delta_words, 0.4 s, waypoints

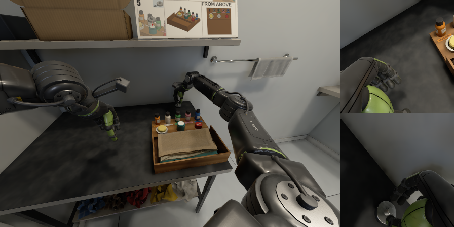R 58 400 706, 0 100 0, -49 0 87, 25, tips 15 28 124, 24 68 125, 6 68 125, -10 40 65, -21 40 59. L -192 284 284, 14 99 -10, 32 -14 -94, 46, tips 15 -16 124, 21 -77 125, 4 -78 125, -13 -78 122, -28 -80 109. Base. Head -33 35. Camera 444, 0 58 81, 100 0 0

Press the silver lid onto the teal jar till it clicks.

R down 15 tipnear 1 close 4t500503499i500497499m500497499r500499501l499500500 L right 0 close 1t500500500i500499499m500500500r500500500l500501500 B500500500 E501500
